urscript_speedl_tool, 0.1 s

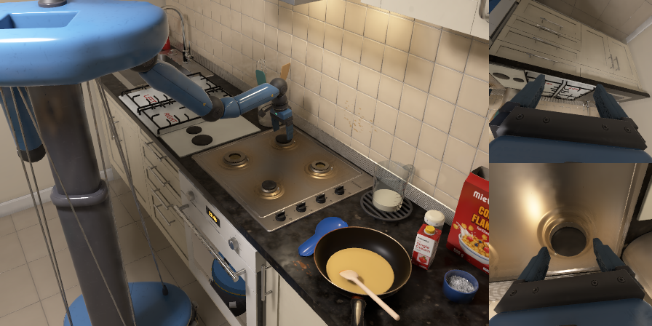R 148 1011 1787, 12 99 9, -58 0 82, 83. L -798 868 1808, 40 79 46, -71 -5 70, 94. Base. Camera 1066, -1 55 84, 100 2 0

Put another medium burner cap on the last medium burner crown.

speedl(in_tool([0.120, 0.158, -0.046, -0.05, -0.01, -0.35]), a=5) # right
rq_move(13) # right
speedl(in_tool([0.000, 0.000, 0.000, 0.00, 0.00, 0.00]), a=5) # left
rq_move(0) # left
set_base([0.000, 0.000, 0.00])
